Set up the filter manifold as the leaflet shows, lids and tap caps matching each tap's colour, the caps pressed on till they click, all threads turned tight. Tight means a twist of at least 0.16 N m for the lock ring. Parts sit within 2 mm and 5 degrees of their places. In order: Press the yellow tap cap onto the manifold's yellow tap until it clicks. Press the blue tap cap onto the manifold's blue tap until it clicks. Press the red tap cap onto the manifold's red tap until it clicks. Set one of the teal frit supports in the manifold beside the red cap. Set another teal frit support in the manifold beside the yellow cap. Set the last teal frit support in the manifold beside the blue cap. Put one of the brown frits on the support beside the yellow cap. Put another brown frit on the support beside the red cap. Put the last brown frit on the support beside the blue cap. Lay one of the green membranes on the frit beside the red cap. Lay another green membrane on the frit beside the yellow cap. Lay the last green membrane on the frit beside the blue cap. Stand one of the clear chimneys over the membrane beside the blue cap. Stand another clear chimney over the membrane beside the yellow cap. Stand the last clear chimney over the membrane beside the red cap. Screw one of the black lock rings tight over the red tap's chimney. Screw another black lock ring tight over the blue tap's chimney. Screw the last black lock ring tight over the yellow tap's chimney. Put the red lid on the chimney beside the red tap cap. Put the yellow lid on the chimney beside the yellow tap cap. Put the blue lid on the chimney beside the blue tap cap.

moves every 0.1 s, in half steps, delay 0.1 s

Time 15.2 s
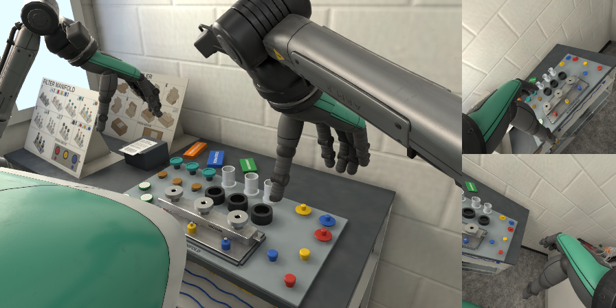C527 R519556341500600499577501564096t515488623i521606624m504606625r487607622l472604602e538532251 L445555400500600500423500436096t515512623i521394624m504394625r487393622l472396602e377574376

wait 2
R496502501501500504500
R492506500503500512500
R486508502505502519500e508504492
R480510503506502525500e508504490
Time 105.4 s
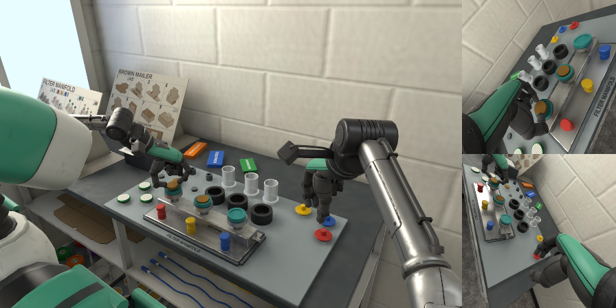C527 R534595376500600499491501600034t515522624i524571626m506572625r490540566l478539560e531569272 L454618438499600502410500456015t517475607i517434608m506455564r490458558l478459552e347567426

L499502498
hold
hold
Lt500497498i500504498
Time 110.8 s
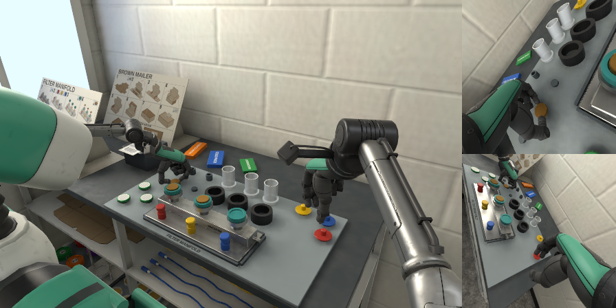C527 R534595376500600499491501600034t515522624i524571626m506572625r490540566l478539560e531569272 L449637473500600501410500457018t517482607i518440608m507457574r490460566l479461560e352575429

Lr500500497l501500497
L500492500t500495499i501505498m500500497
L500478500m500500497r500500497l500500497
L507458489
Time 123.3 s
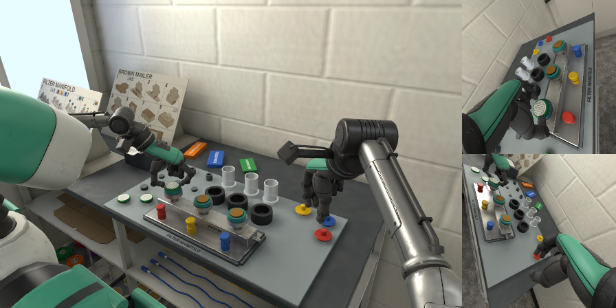C527 R534595376500600499491501600034t515522624i524571626m506572625r490540566l478539560e531569272 L454619438501600500401501490025t516481607i517427608m507455563r490457556l478459552e346570427

Lm500502507r500502507l501502505
Lm500500506r500501504l500501503
Lm500500505r500500504l500500503
Lr500500502l500500502
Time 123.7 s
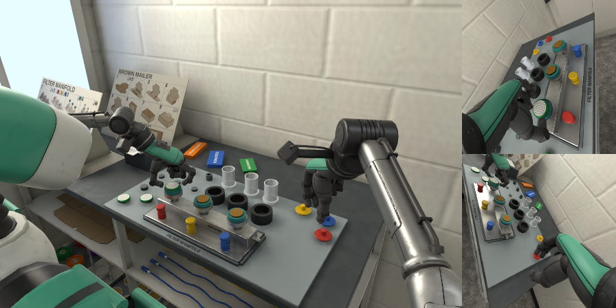C527 R534595376500600499491501600034t515522624i524571626m506572625r490540566l478539560e531569272 L454619438501600500401501490030t516484607i516422608m507457572r490459563l478460556e346570427

Lr500500502
L498492501500498500500r500500502
L495480503500492500500r500500502l501500501
L477478512501478502500r500501501
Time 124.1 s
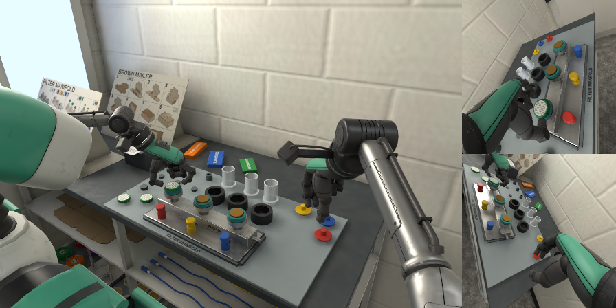C527 R534595376500600499491501600034t515522624i524571626m506572625r490540566l478539560e531569272 L454618438501600500401501488030t516484607i516421608m507457574r490459565l478460558e346570426

L452490525501460502500r500501501
L431508536500442500500l500501501
L420526541500432500500
L422540542501430502500
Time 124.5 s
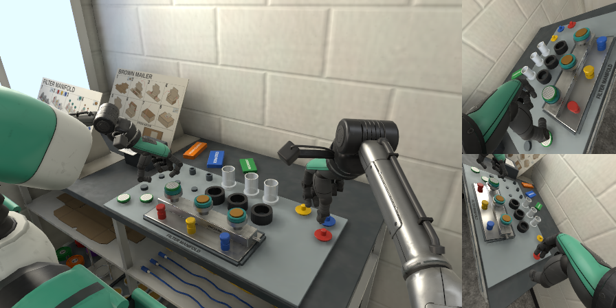C527 R534595376500600499491501600034t515522624i524571626m506572625r490540566l478539560e531569272 L443617444501600500410501456030t516484607i516421608m507457574r490460566l479461559e338571423

L435554536501432502500
L455556526501442502500e487512494
L475546513501460502500e499502503
L490526504501478502500
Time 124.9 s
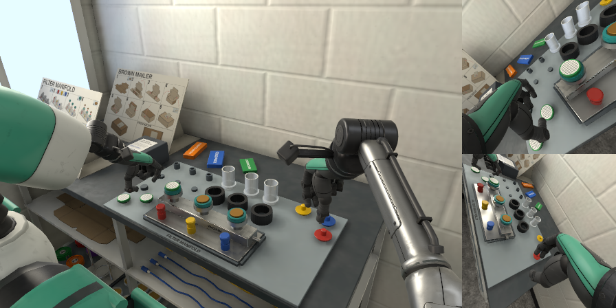C527 R534595376500600499491501600034t515522624i524571626m506572625r490540566l478539560e531569272 L430628451500600501438501421030t516484607i516421608m507457574r490460566l479461560e330576419

L497512499
L500502500
L500500500500500500500
hold
L500506500
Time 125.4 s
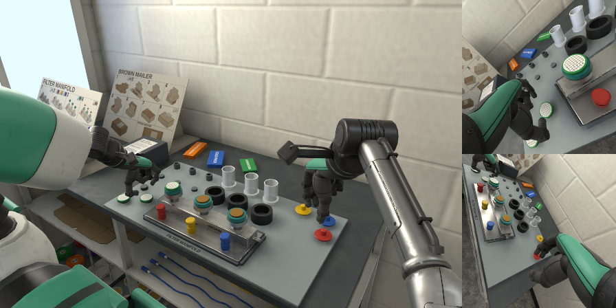C527 R534595376500600499491501600034t515522624i524571626m506572625r490540566l478539560e531569272 L430630451500600501444501417030t516484607i516421608m507457574r490460566l479461560e331576419

L499514498
L499522498
L500526500
L500524500
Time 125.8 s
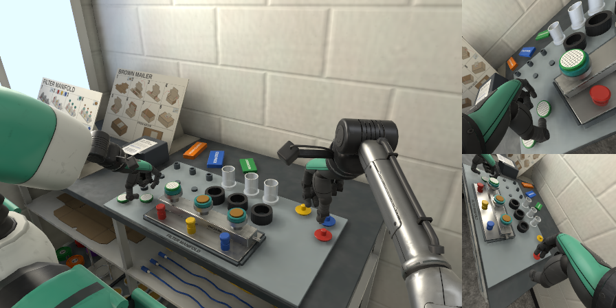C527 R534595376500600499491501600034t515522624i524571626m506572625r490540566l478539560e531569272 L430634451500600501443501418030t516484607i516421608m507457574r490460566l479461560e331576419

L500520500
L500512500
L500504500
hold
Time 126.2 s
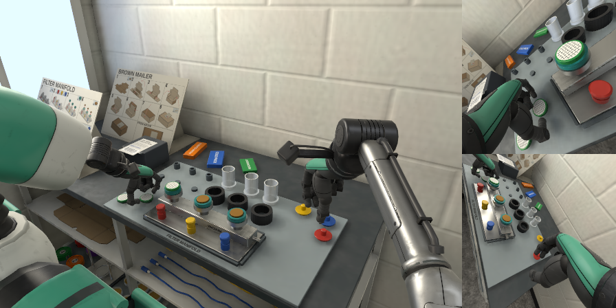C527 R534595376500600499491501600034t515522624i524571626m506572625r490540566l478539560e531569272 L430638451500600501443501418030t516484607i516421608m507457574r490460566l479461560e332577420

hold
Lt501495499i501505499
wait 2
Lt500497500i500505500
hold
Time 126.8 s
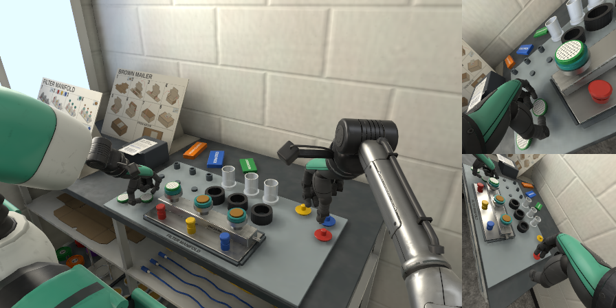C527 R534595376500600499491501600034t515522624i524571626m506572625r490540566l478539560e531569272 L430638451500600501443501418023t517480606i517426607m507457574r490460566l479461560e332577420

Lt500498500i500504500
Lt500499500
Lt500501500r500500499l500500499
Lt500498499i500503499m500500497r500500497l501500498
Ll501500497
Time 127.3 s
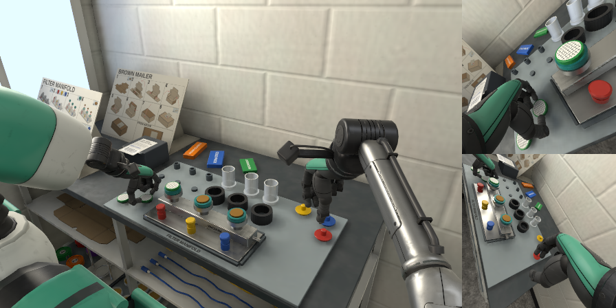C527 R534595376500600499491501600034t515522624i524571626m506572625r490540566l478539560e531569272 L430637451500600501443501418020t516479607i517430607m507457574r490460566l478461559e332577420

L500492500t500496499i500504499m500500497r500500497
L500478500t500496499i501506499m500500497r500500497l501500497
L507452496500502500500t500496499m500500497r500500497
L520426487500506500500m500500497r500500497l501499498
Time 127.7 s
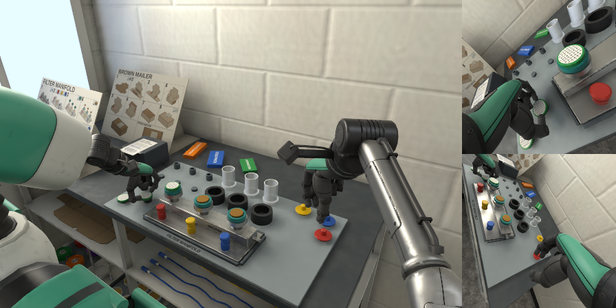C527 R534595376500600499491501600034t515522624i524571626m506572625r490540566l478539560e531569272 L430634451500600501443501418020t517478607i517430608m507457570r490460562l479461556e332577420

L539416476500508500500m500500497r500500497l500500498e529464512
L561420462500508500500e553452524
L581432449498508501500m500500497r500499497l500500498e573444530
L593450441498510501500
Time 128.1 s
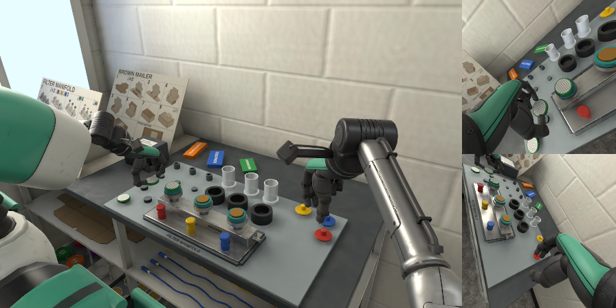C527 R534595376500600499491501600034t515522624i524571626m506572625r490540566l478539560e531569272 L440618444500600501439501421020t517478607i517430608m507457566r491460559l479461553e337570422

L598464438500510500500
L599480436500510500500m500499498r499499499l500499499
L597494437499508498500e605466512
L592506440499508498500e600474505
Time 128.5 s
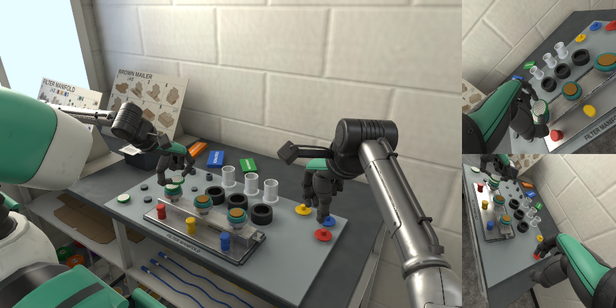C527 R534595376500600499491501600034t515522624i524571626m506572625r490540566l478539560e531569272 L461611431499600501433500425020t517478607i517430608m507456564r490459557l479460552e358561428

L573514451499508498500m500499499r500499499l500499499e581486501
L546522469
L522520486
L507510496
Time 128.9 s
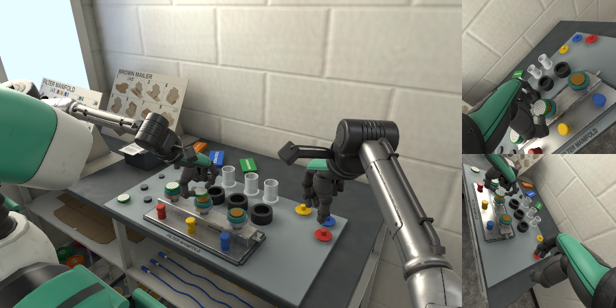C527 R535596376500600499491501600034t515522624i524571626m506572625r490540566l478539560e531569272 L475614422499600500431500428020t517478607i517430608m507455562r490458556l478459551e375557428

L500502500502502499500
hold
hold
L501506502
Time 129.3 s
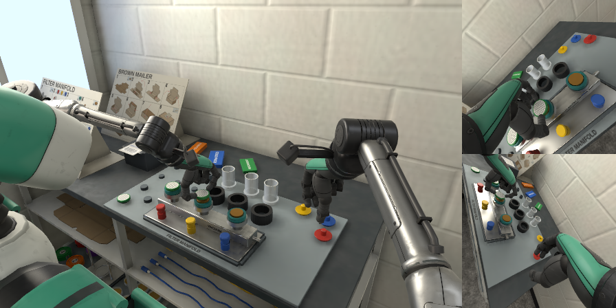C527 R534595376500600499491501600034t515522624i524571626m506572625r490540566l478539560e531569272 L475615422500600501430501429020t517478607i517430608m507455562r490458556l478459551e376557428

L502512503501500502500
L499516503
L499516503
L500510500
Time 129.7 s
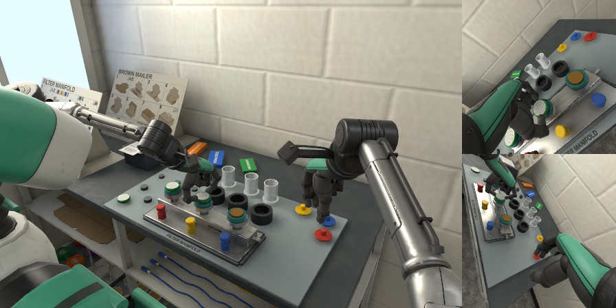C527 R534595376500600499491501600034t515522624i524571626m506572625r490540566l478539560e531569272 L475618423499600502430501429020t517478607i517430608m507455562r490458556l478459551e377558429

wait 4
Lt500497499i500504499r500499500
Lt500499500i500502500
Lt500501500i500499500r500501500
Lt500502500r500501500
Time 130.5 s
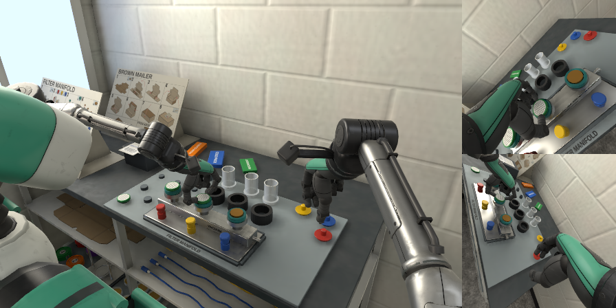C527 R534595376500600499491501600034t515522624i524571626m506572625r490540566l478539560e531569272 L475619423499600502430501429021t517478607i517430608m507455562r490458556l478459551e377559429

Lt500503500i500497500
L500498500t500503500i500497500
Lt499505501i499493500m500501503r500501502l500501501
Lt499504500m500502507r500501503l500502505
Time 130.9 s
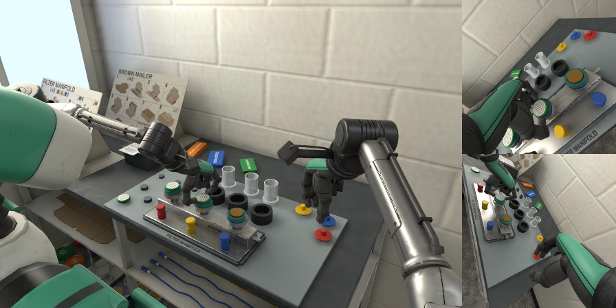C527 R534595376500600499491501600034t515522624i524571626m506572625r490540566l478539560e531569272 L475619423499600502430501429025t516481607i517428608m507455562r490459556l478459551e377559429

Lm500502508r500501507l500501504
Lm500501507l501501503
Lm500500505r500500504l501500502
Lr500499503
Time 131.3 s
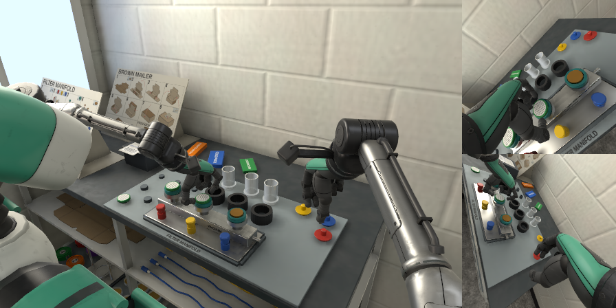C527 R534595376500600499491501600034t515522624i524571626m506572625r490540566l478539560e531569272 L475618423499600502430501429030t516485607i516422608m507457571r490460562l478461555e377559429

L498496501r500500502l500500502
L495486503500502500500m500500501r500500502l500500502
L485476507500506500500
L460474518500514500500l500500502
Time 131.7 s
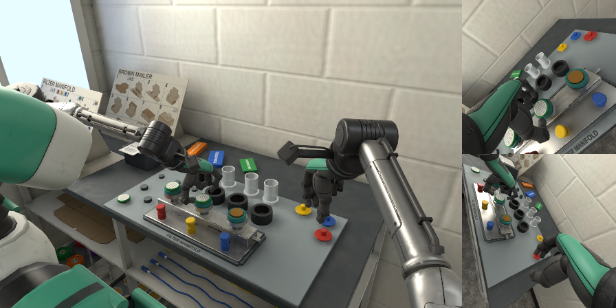C527 R534595376500600499491501600034t515522624i524571626m506572625r490540566l478539560e531569272 L475617423499600502430501429030t516485607i516422608m507457574r490460565l479461557e376559429

L432478531500520500500e408508496
L409486543500526500500t500499500
L398494548500530500500
L392504549500532500500
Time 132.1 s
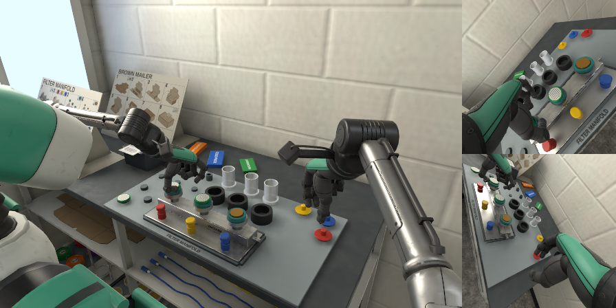C527 R535595376500600499491501600034t515522624i524571626m506572625r490540566l478539560e531569272 L462613429499600502421501439030t515485607i516422608m507457574r490460566l478461559e359561428

L393508551500532500500
L393514551500532500500
L394518550498532501500
L396526549499530503500
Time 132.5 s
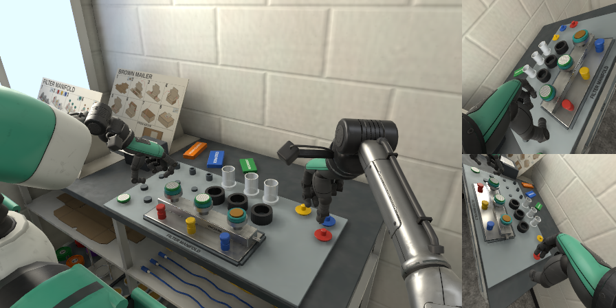C527 R534595376500600499491501600034t515522624i524571626m506572625r490540566l478539560e531569272 L439615440500600502409501459029t515484607i516422608m507457574r490460566l478461559e333573420

L400536548501530502500
L414546540500530500500
L432552531500526500500
L456544521501518502500
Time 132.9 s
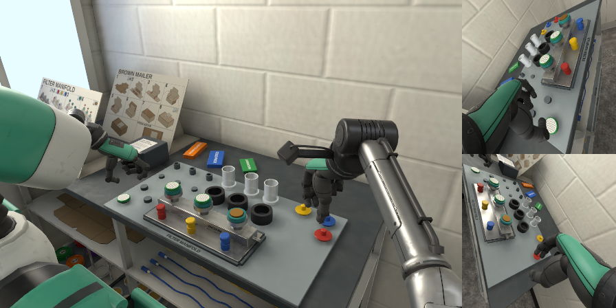C527 R535595376500600499491501600034t515522624i524571626m506572625r490540566l478539560e531569271 L419623449500600501402500481029t515484607i516422608m507457574r490460566l478461559e320581410

L496496493500502500500 B500500499
B499500499
L495500496
L495500496
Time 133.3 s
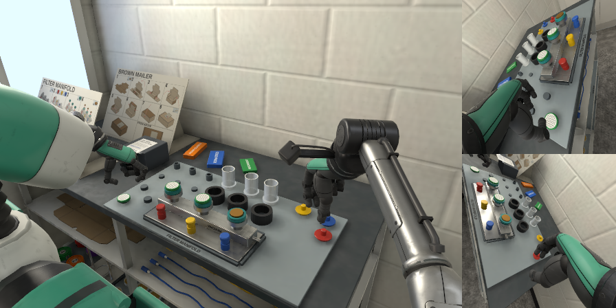C527 R535596376500600499491501600034t515522624i524571626m506572625r490540566l478539560e531569271 L418624450500600500402500482029t515484607i516422608m507457574r490460566l478461559e320582409

hold
L493498497502508499500
L487506499502538499500
L479512501503566501500
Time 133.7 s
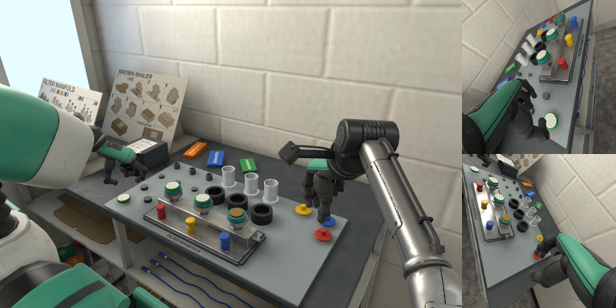C527 R535596376500600499491501600034t515522624i524571626m506572625r490540566l478539560e531569271 L418624450500600500401500485029t515484607i516422608m507457574r490460566l478461559e320582409

L479518501501578502500
L484522505500580500500
L492524505500578500500
L495520503500566500500
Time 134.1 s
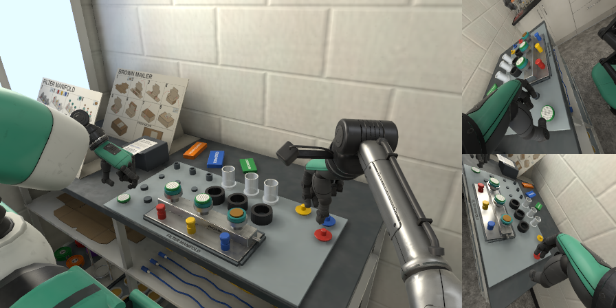C527 R534595376500600499491501600034t515522624i524571626m506572625r490540566l478539560e531569271 L413628450500600501407500537029t515484607i516422608m507457574r490460566l478461559e325580414

L496510500500538500500
hold
hold
hold
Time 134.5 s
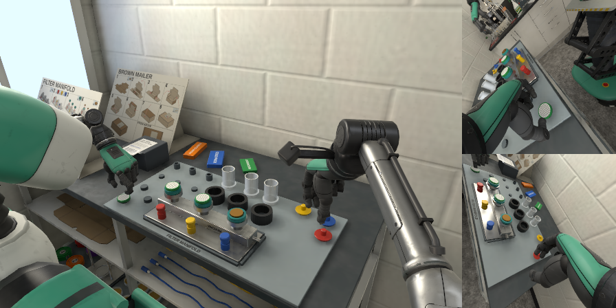C527 R535596376500600499491501600034t515522624i524571626m506572625r490540566l478539560e531569271 L413630451501600500423500564029t515484607i516422608m507457574r490460566l478461559e330580419

hold
hold
L502500499
L502500499
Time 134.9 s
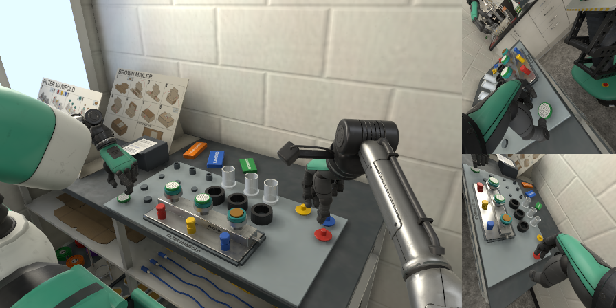C527 R535595376500600499491501600034t515522624i524571626m506572625r490540566l478539560e531569271 L413631451500600501423500563029t515484607i516422608m507457574r490460566l478461559e331580419

hold
hold
L500508504
L502516506501500502500
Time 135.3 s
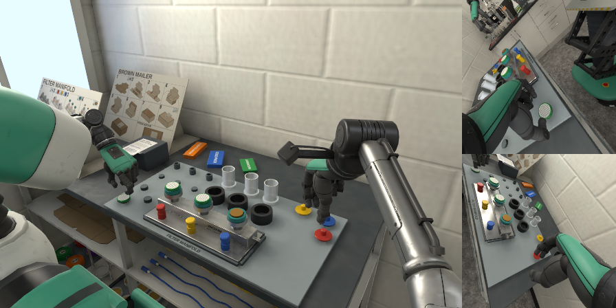C527 R535595376500600499491501600034t515522624i524571626m506572625r490540566l478539560e531569271 L413631451500600501423500563029t515484607i516422608m507457574r490460566l478461559e331580419

L502522503
L500524500
L500524500e501494502
L500520500e499498498
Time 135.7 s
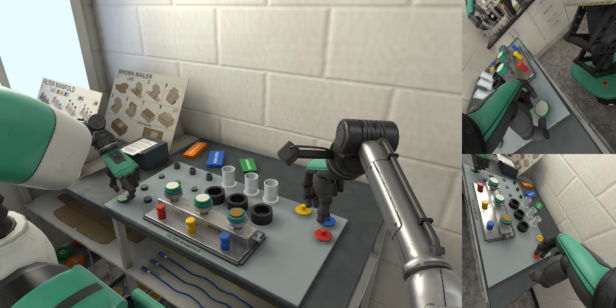C527 R535595376500600499491501600034t515522624i524571626m506572625r490540566l478539560e531569271 L413636451499600501423499563029t515484607i516422608m507457574r490460566l478461559e331580420

L500510500
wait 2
Lt500498499i500502499
Lt501496499i501504499
hold
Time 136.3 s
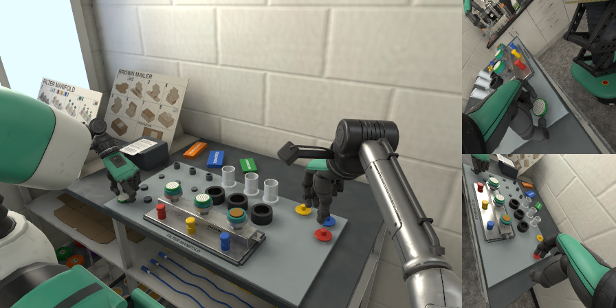C527 R535595376500600499491501600034t515522624i524571626m506572625r490540566l478539560e531569271 L413638451500600501423499563028t516483607i516423608m507457574r490460566l478461559e332580420

Lt501495500i501505501
Li500504501
Li500505500
Lt500498500i500505500
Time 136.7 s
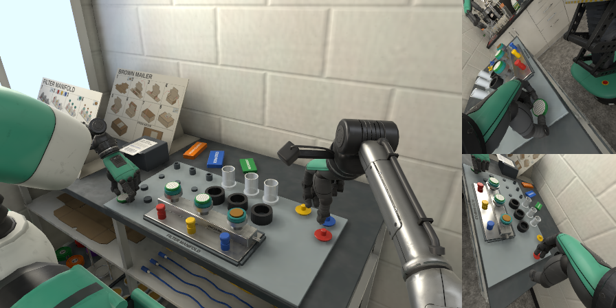C527 R535595376500600499491501600034t515522624i524571626m506572625r490540566l478539560e531569271 L413638451500600501423499563020t517478607i517428608m507457574r490460566l478461559e332580420

Lt499502499i500502499
Lt500499499i501503498m500500498r500500498l501500498
Lt500498499m500500497r500500497
L500498500t501496499m500500497l501500497
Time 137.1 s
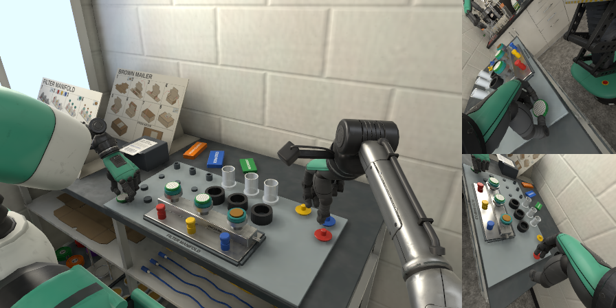C527 R535595376500600499491501600034t515522624i524571626m506572625r490540566l478539560e531569271 L413638451500600501423499563020t516479606i517431607m507457573r490460565l479461558e332580420

L500484500500498500500t500495499i500505499m500500497r500500497
L503466498500496500500t500496499m500500497r500500497l500500498
L517444489500490500500m500500497l500500498
L537430479500482500500m500500497r500500497l500499498
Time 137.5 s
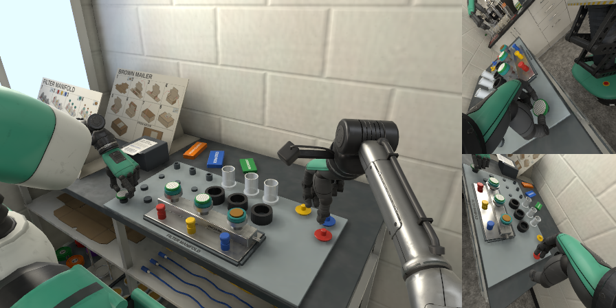C527 R534595376500600499491501600034t515522624i524571626m506572625r490540566l478539560e531569271 L414633451499600501421499561019t517478607i517430608m507457569r491460561l479461555e331580419

L563430465502478499500
L583440455500476500500m500500497r499499497l500499498e521476515
L593454448500474500500e533472519
L599464447500474500500e542472521
